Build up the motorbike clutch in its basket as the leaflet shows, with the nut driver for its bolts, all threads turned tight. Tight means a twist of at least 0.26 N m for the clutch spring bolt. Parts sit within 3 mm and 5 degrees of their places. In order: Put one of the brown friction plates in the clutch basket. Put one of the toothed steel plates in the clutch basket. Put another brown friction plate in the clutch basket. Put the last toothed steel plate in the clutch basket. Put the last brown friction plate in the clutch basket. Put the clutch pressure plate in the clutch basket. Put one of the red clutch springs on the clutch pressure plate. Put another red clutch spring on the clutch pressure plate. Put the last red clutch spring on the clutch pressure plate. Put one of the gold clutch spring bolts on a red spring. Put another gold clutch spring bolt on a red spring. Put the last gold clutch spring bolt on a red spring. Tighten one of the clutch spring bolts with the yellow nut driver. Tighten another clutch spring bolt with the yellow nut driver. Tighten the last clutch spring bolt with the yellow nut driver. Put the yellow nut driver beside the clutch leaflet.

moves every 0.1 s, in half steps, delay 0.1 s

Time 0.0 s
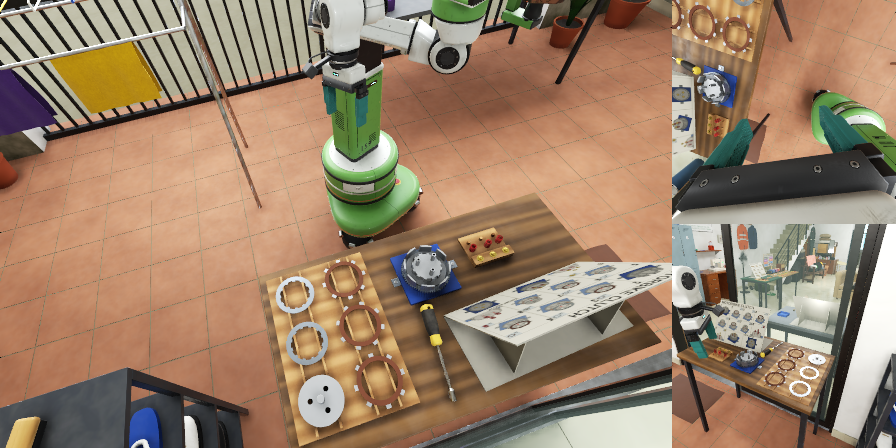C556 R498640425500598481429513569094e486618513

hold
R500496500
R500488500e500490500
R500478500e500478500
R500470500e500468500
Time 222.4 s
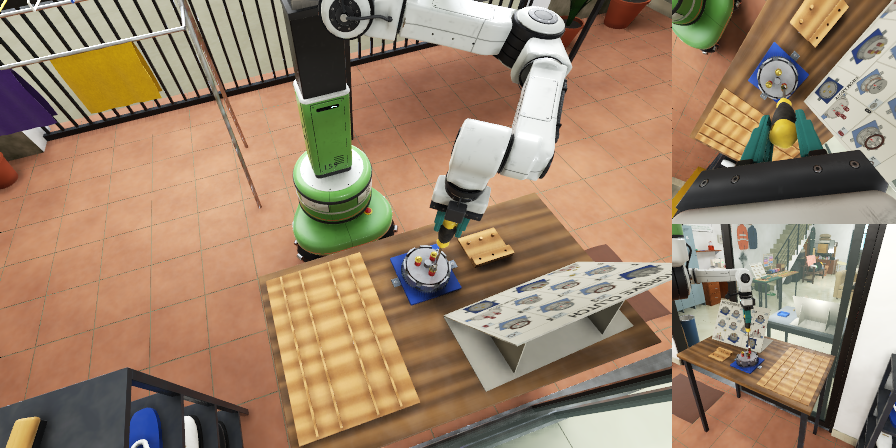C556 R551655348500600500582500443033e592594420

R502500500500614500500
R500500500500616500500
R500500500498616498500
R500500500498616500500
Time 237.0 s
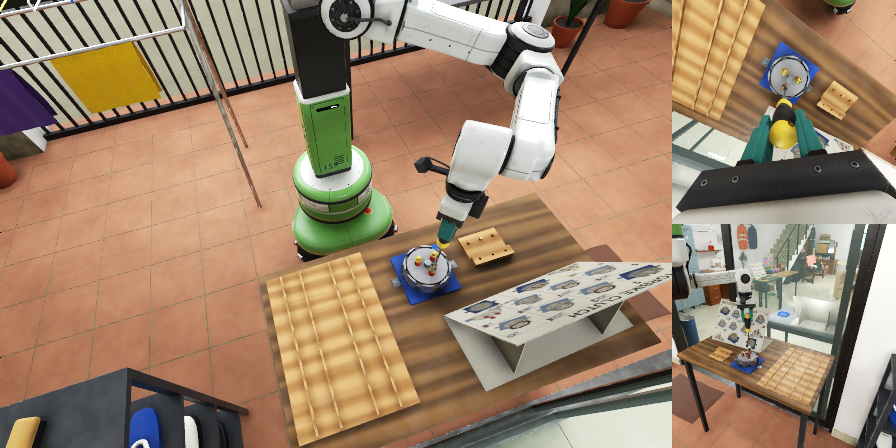C556 R551656348499600500561500579033e591602421

R500498500500616500500
R500498500500614500500e504476498
R500498500498616498500
R500498500498616500500e504478500
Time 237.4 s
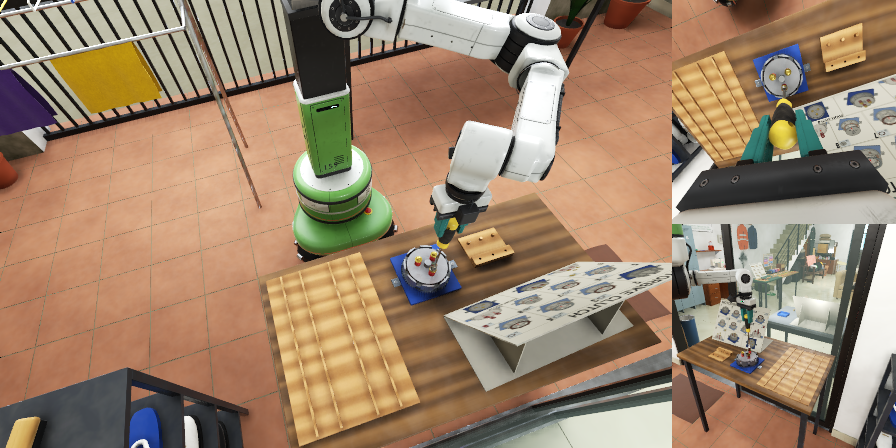C556 R551656348500600501600500507033e591597420

R500498500498616500500
R500498500498616500500
R498498500498616500500
R500500500500616500500
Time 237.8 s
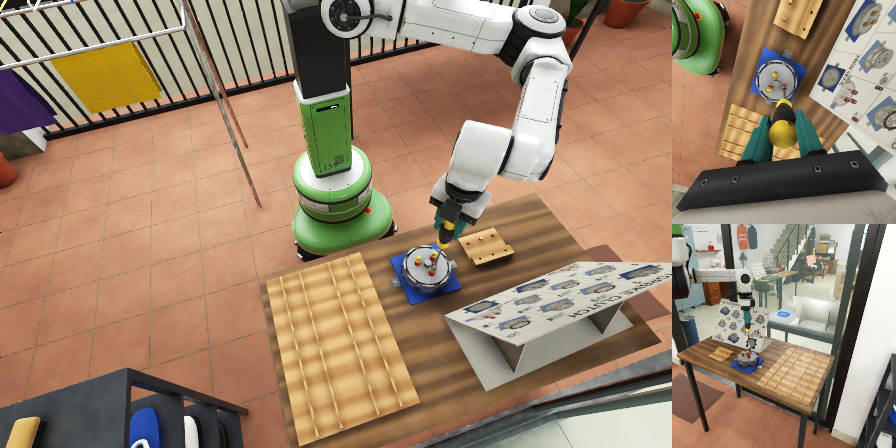C556 R551656348500600500571500430033e592594420

R500500500498616500500
R500500500498616500500
R498500500500616500500e500502500
R498500500500616500500
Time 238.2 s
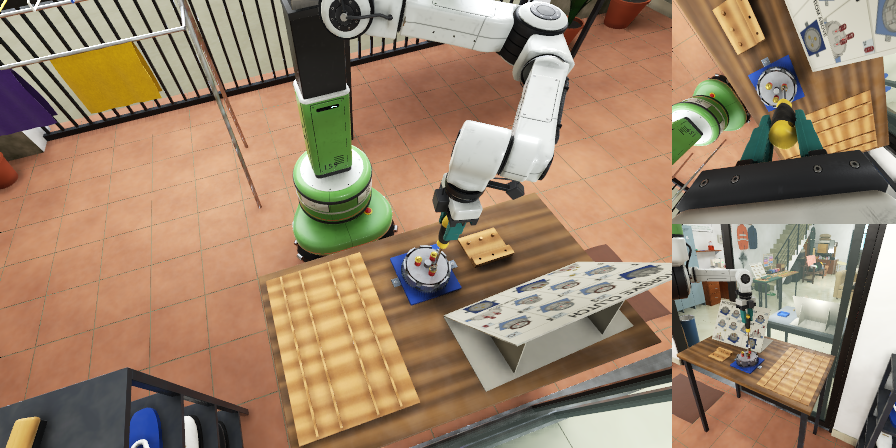C556 R551656348500600500494500400033e592592420

R500500500500614500500
R500500500500614502500e500516506
R500500500500616502500
R500500500500616500500
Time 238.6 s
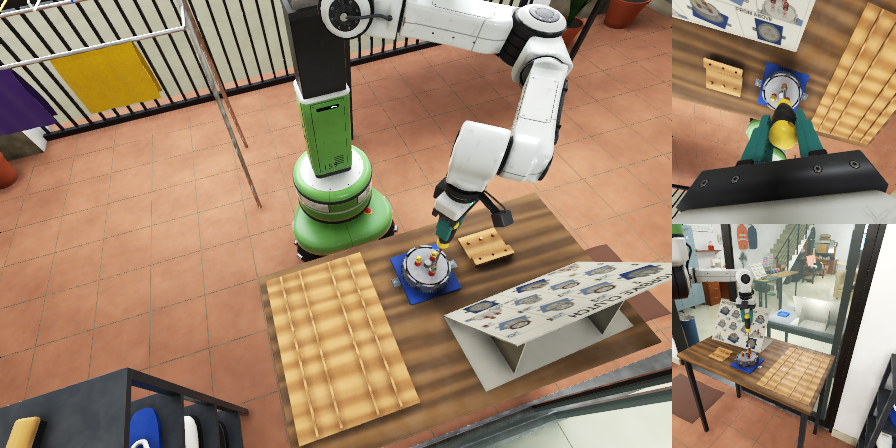C556 R551656348500600500415500447033e592594420

R500500500500616500500
R500500500500586500500
R500500500500540500500
R500500500500510500500
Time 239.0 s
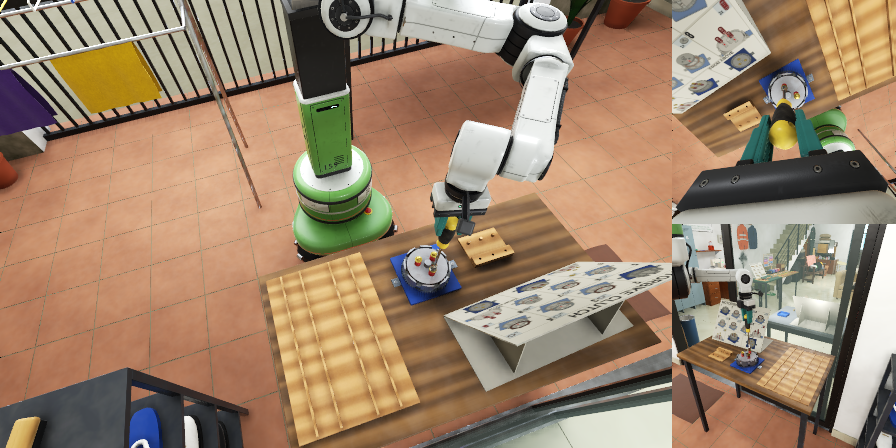C556 R551656348500600500400500503033e592593420

hold
hold
R500500502500500500511
hold
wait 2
